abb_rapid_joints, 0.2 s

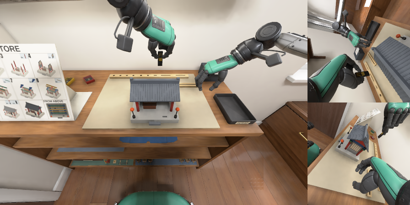R joints 111 62 -92 90 124 -71 -56, 552 -228 106, 0 2 -100, 17 99 2, 30, tips 15 24 124, 24 69 125, 6 70 125, -10 40 66, -22 39 59. L joints 134 33 -102 98 104 -44 -33, 588 -25 227, 56 1 -83, -2 100 0, 6, tips 15 -32 124, 15 -61 126, 7 -45 63, -10 -43 55, -22 -42 50. Torso joints 153. Base. Head 0 33. Camera 200 0 389, 68 0 -73, 0 -100 0
T_ROB_R: MoveAbsJ [110.9,62.1,-91.9,90.2,123.9,-70.9,-56.4], vmax, fine, tool0;
T_ROB_R: g_MoveTo 30.1;
T_ROB_R: Set_thumb [15.1,24.2,124.3];
T_ROB_R: Set_index [23.9,69.1,125.4];
T_ROB_R: Set_middle [5.9,69.5,125.4];
T_ROB_R: Set_ring [-9.8,40.2,65.6];
T_ROB_R: Set_little [-21.6,39.0,59.2];
T_ROB_L: MoveAbsJ [133.6,32.9,-102.2,97.9,103.6,-43.6,-33.4], vmax, fine, tool0;
T_ROB_L: g_MoveTo 5.8;
T_ROB_L: Set_thumb [15.3,-32.0,124.2];
T_ROB_L: Set_index [15.5,-60.6,125.5];
T_ROB_L: Set_middle [6.6,-45.2,62.5];
T_ROB_L: Set_ring [-10.1,-43.3,55.5];
T_ROB_L: Set_little [-22.0,-41.9,50.5];
Set_torso [152.5];
Set_base [0.0,0.0,0.0];
Set_head [0.0,32.6];

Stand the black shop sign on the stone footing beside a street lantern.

T_ROB_R: MoveAbsJ [111.0,62.2,-91.9,90.3,124.0,-70.9,-56.3], vmax, fine, tool0;
T_ROB_R: Set_thumb [15.3,23.8,124.3];
T_ROB_R: Set_index [23.8,68.8,125.3];
T_ROB_R: Set_middle [5.9,69.6,125.3];
T_ROB_R: Set_ring [-9.8,40.3,65.7];
T_ROB_R: Set_little [-21.4,38.9,59.2];
T_ROB_L: MoveAbsJ [133.7,33.0,-102.1,97.9,103.6,-43.6,-33.4], vmax, fine, tool0;
T_ROB_L: g_MoveTo 0.0;
T_ROB_L: Set_thumb [16.1,-40.4,122.1];
T_ROB_L: Set_index [16.3,-52.7,122.7];
T_ROB_L: Set_middle [6.6,-45.2,62.4];
T_ROB_L: Set_ring [-10.2,-43.5,55.4];
T_ROB_L: Set_little [-21.6,-41.9,50.4];
Set_base [1.0,0.0,0.0];
